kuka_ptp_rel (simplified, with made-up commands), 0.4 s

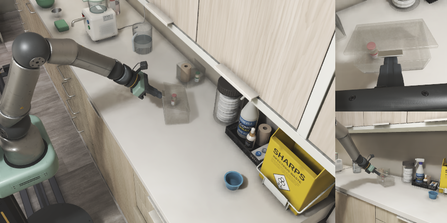R joints 56 24 60 126 -110 35 113, 585 -99 102, 70 -31 -64, -41 -91 0, 0. Torso joints 531. Base. Camera 77 -1027 1024, 37 62 -69, 86 -50 0

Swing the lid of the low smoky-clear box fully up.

PTP_REL {A1 0.00, A2 -2.29, A3 -0.77, A4 -6.73, A5 9.94, A6 -3.05, A7 -11.33}
